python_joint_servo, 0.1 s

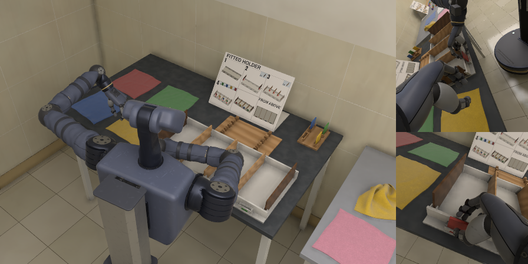R joints 68 -8 -97 93 -156 86 -59, 441 218 60, 10 36 -93, 99 -15 4, 23, tips 15 28 124, 24 66 126, 6 66 126, -10 42 61, -22 40 55. L joints 73 78 -68 80 123 -94 -86, 449 450 184, 0 0 -100, 2 100 0, 26, tips 15 -27 124, 23 -68 125, 6 -67 125, -10 -40 66, -21 -39 59. Torso joints 680. Base. Camera -655 -510 1336, 67 33 -66, 46 -89 2
right.servo_j([1.191, -0.147, -1.688, 1.628, -2.727, 1.507, -1.025])
right.gripper.move(0.023)
right.move_thumb(0.015, 0.028, 0.124)
right.move_index(0.024, 0.066, 0.126)
right.move_middle(0.006, 0.066, 0.126)
right.move_ring(-0.010, 0.042, 0.061)
right.move_little(-0.022, 0.040, 0.055)
left.servo_j([1.277, 1.359, -1.181, 1.404, 2.144, -1.633, -1.509])
left.gripper.move(0.026)
left.move_thumb(0.015, -0.027, 0.124)
left.move_index(0.023, -0.068, 0.125)
left.move_middle(0.006, -0.067, 0.125)
left.move_ring(-0.010, -0.040, 0.066)
left.move_little(-0.021, -0.039, 0.059)
torso.move(0.680)
base.move(0.000, 0.000, 0.000)

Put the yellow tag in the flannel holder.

right.servo_j([1.207, -0.148, -1.673, 1.640, -2.711, 1.522, -1.030])
right.move_index(0.023, 0.066, 0.125)
right.move_ring(-0.010, 0.039, 0.064)
right.move_little(-0.022, 0.041, 0.057)
base.move(0.000, 0.000, -0.001)
